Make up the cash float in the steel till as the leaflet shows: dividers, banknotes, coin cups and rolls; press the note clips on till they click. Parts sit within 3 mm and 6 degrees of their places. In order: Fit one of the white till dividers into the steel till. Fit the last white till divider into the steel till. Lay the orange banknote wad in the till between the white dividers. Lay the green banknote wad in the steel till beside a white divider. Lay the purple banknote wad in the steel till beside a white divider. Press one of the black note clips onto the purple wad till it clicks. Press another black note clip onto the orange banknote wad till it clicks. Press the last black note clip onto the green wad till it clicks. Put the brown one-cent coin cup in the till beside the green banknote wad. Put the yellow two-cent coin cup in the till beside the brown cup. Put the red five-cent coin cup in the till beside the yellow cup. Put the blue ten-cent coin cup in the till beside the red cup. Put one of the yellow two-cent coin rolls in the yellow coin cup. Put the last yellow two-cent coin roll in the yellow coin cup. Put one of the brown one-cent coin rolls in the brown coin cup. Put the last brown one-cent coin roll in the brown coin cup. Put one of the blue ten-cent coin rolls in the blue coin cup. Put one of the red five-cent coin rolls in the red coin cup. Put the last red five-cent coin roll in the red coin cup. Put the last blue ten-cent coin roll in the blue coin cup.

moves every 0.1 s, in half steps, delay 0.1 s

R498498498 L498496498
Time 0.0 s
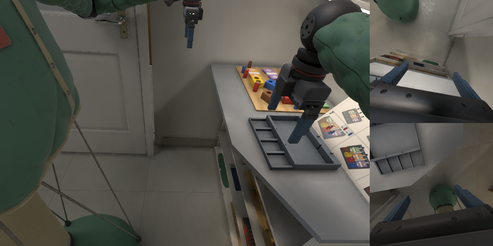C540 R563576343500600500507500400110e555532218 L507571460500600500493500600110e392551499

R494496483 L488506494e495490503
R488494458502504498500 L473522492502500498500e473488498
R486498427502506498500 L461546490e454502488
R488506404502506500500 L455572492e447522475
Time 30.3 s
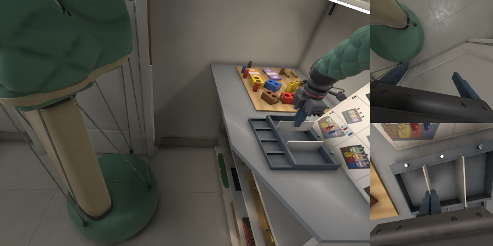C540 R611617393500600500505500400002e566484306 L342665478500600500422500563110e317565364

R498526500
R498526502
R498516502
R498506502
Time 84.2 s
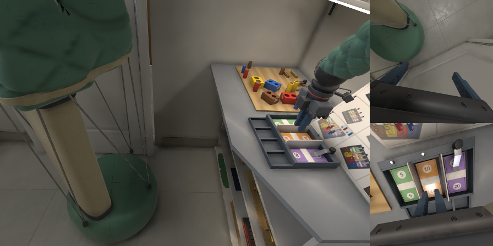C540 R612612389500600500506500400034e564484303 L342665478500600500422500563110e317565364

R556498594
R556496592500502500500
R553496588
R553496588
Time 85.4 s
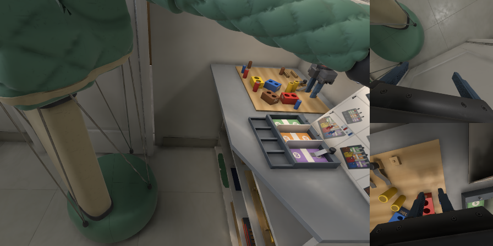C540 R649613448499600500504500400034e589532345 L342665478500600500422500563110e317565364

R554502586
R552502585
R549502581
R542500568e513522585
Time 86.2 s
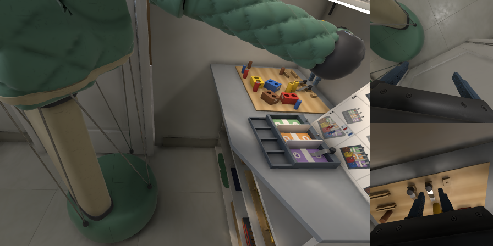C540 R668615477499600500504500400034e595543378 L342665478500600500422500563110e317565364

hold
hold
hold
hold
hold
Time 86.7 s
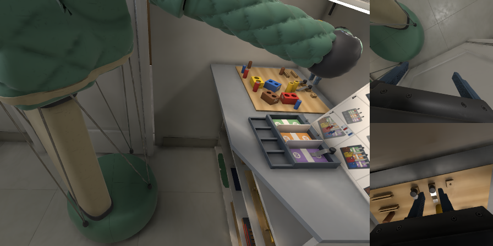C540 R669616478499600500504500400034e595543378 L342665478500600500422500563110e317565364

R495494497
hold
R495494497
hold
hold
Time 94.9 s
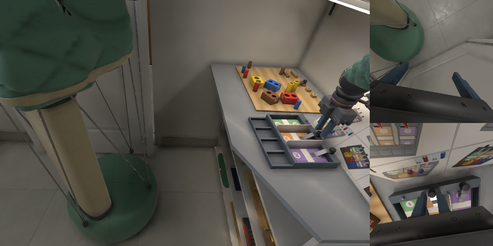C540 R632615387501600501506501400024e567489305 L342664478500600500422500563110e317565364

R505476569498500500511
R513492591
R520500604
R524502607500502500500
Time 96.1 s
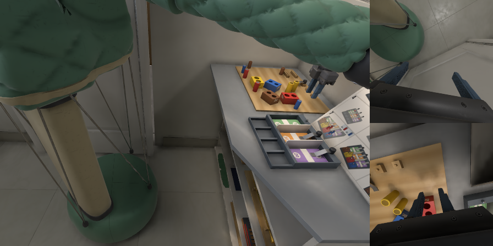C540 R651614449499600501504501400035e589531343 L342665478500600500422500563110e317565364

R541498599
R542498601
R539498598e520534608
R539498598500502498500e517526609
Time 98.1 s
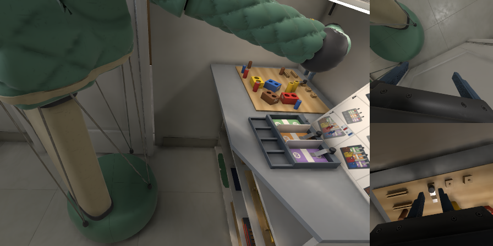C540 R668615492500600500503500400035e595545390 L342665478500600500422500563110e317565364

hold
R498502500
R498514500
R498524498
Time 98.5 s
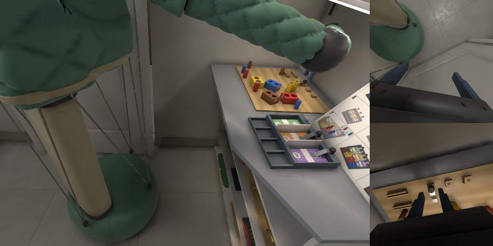C540 R668616492500600500503500400035e595546390 L342665478500600500422500563110e317565364

R498528498
R498526498
R496516501
R496506501
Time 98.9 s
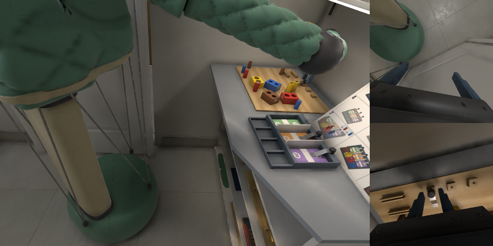C540 R668623491500600500503500400035e594548391 L342665478500600500422500563110e317565364

R496500501
hold
R498496500500500500465
hold
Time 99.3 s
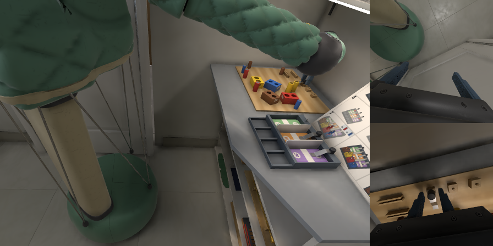C540 R668624491500600500503500400035e594548391 L342665478500600500422500563110e317564364

hold
hold
hold
hold
R495468497
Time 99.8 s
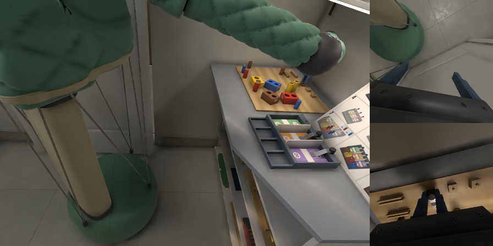C540 R668624492500600500503500400018e594548392 L342665478500600500422500563110e317565364

R494440491
R486422473e509466459
R476422450
R468436431
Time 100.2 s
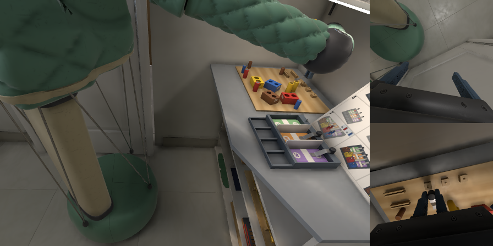C540 R666610486501600500503500400018e596542381 L342665478500600500422500563110e317564364

R463458420
R459480411
R456492405500498502500
R455500402e481464400
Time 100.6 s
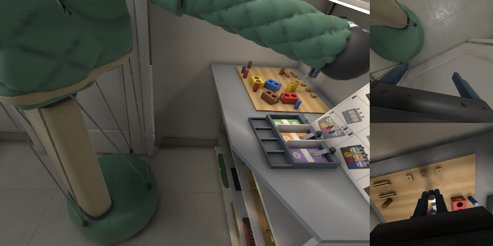C540 R657605467500600500504500400018e593536360 L342665478500600500422500563110e317565364

R455504403500498500500
R455506402
R455506403
R455506402
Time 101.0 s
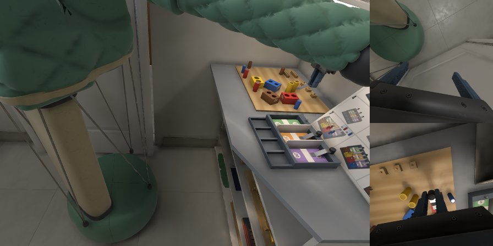C540 R648607447501600500505500400018e588527339 L342665478500600500422500563110e317565364

R455506403500498502500
R456506405
R455506403
R456506405500498500500
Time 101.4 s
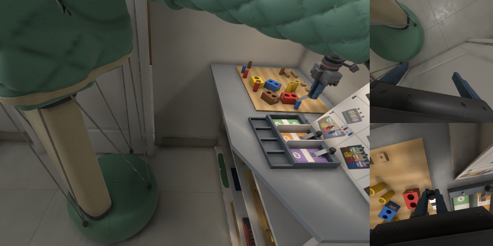C540 R639609425500600501506501400018e580513322 L342665478500600500422500563110e317565364

R460506415
R465504426
R472502441
R480502457
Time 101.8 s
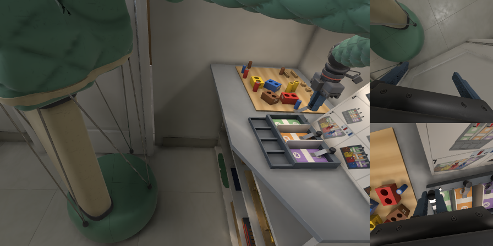C540 R632610409500600501507501400018e573501312 L342665478500600500422500563110e317565364

R486500473
R493498487
hold
hold
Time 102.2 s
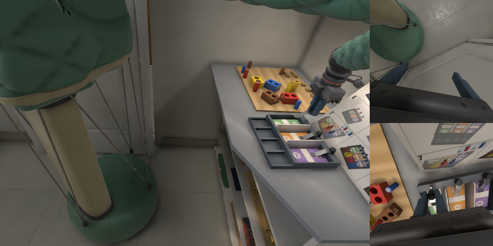C540 R630611405500600501506501400018e572498310 L342665478500600500422500563110e317565364

hold
hold
hold
R499498504
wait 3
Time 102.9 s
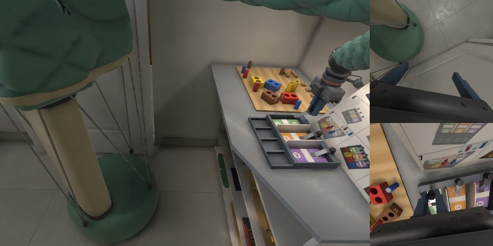C540 R630611406500600501506501400018e572498310 L342665478500600500422500563110e317565364

R498514500
R500530502
R500532502
R500522500
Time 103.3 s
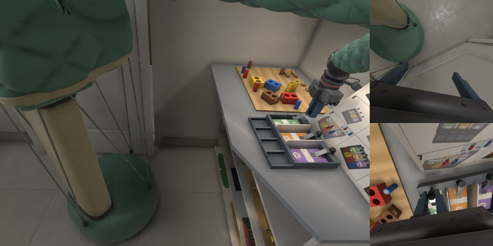C540 R630616406500600501506501400018e573501312 L342665478500600500422500563110e317565364

R498520500
R498518500
R498516500
R498516500
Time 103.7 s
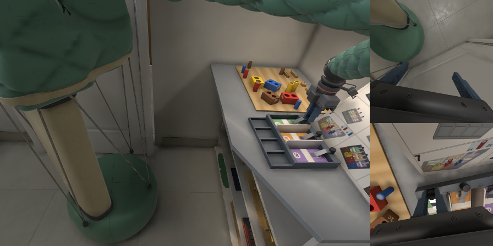C540 R631620406500600501506501400018e574503313 L342665478500600500422500563110e317565364

R498512500
R498516500
hold
hold
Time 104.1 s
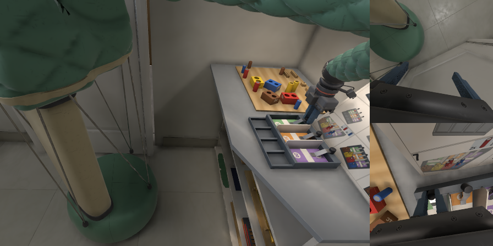C540 R630621406501600501506501400018e574503313 L342665478500600500422500563110e317565364

R498504500
R498494500
R498490500
hold
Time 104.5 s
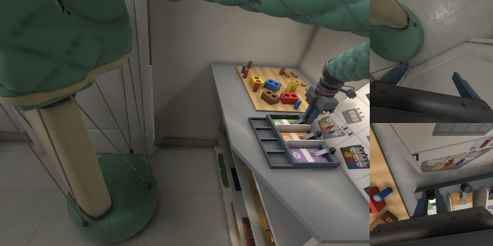C540 R630621406500600501506501400018e574503313 L342665478500600500422500563110e317565364

hold
R498490502500500500510
R498490502500500500506
hold
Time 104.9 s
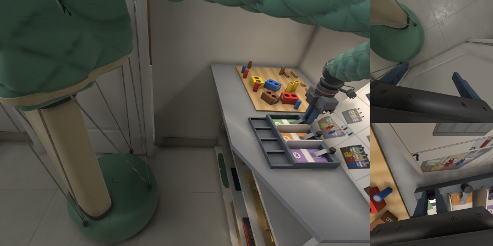C540 R630621406500600501506501400018e574503313 L342664478500600500422500563110e317565364

R498492500
hold
hold
R498494500
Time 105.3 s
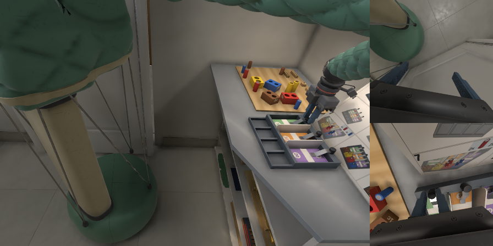C540 R631620406500600501506501400024e574503313 L342665478500600500422500563110e317565364

R497474503498502500500
R494454510500506500500
R485458526500518500500
R478474540500530500540
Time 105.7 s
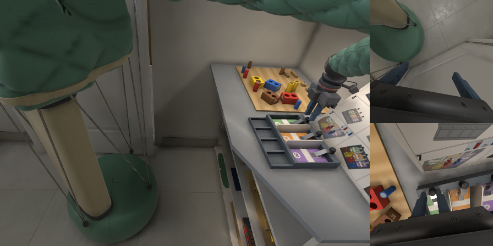C540 R630614407500600501502501400024e573501312 L342664478500600500422500563110e317565364

R476490547500534500540
R474496547500536500540
R476500547500536500530
R474500549500534500500
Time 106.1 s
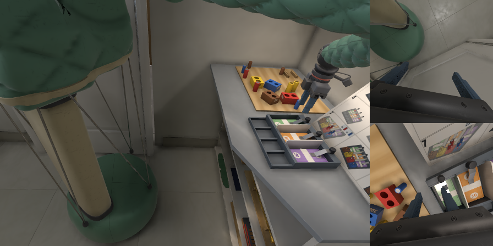C540 R625613417500600500477500403066e576505315 L342665478500600500422500563110e317565364

R472500549500534500500
R474500549500536500500
R474500547500536500500
R474500547500536500500
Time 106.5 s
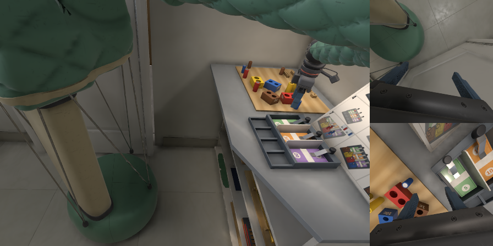C540 R620613428500600500452500412066e579512320 L342665478500600500422500563110e317565364

R472500547500536500500
R472500547500536500500e514524526
R474500549500536500500
R474500549500536500500
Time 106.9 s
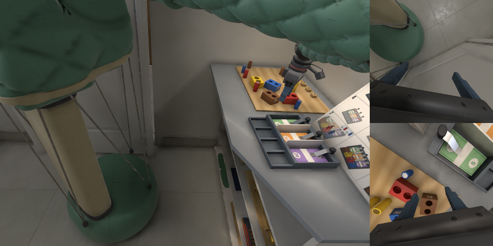C540 R614614438500600500430500429066e582518325 L342664478500600500422500563110e317565364

R472502547500534500500
R473500545500534500500
R479498535500528500500
R485498524500518500500
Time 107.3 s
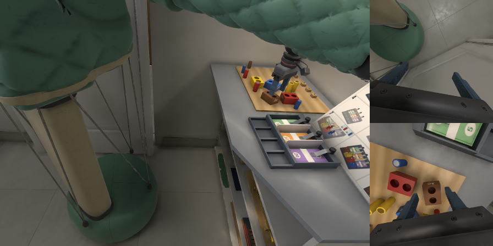C540 R609615448500600500414500449066e584524331 L342665478500600500422500563110e317565364

R491496512500510498500
hold
hold
R498498500
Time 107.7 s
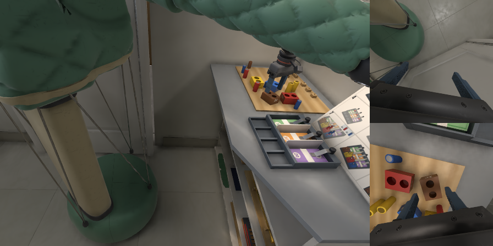C540 R608615450500600500411500455066e584525332 L342665478500600500422500563110e317565364

hold
hold
R498496498
hold
hold
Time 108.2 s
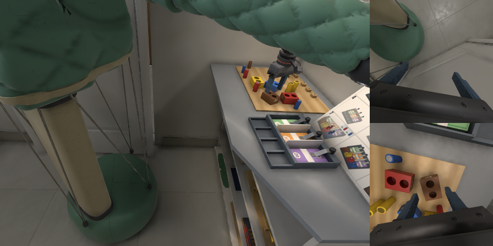C540 R608615450500600500411500455066e584525332 L342665478500600500422500563110e317565364

hold
R498510498
R497524497502500502500
R498528498
R498524498
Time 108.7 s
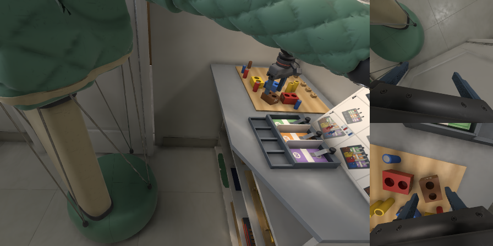C540 R608619450499600501411500455066e584527332 L342665478500600500422500563110e317565364

R498518498
R498510498
hold
hold
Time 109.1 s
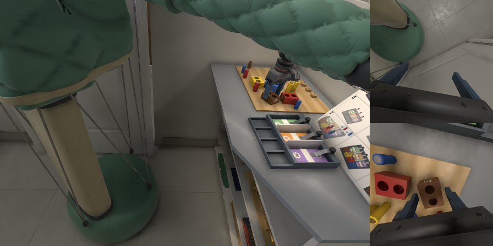C540 R608623450499600501411500455066e584528333 L342665478500600500422500563110e317565364

R498496500500500498460
R498498500500500498460
R498498500500500500460
hold
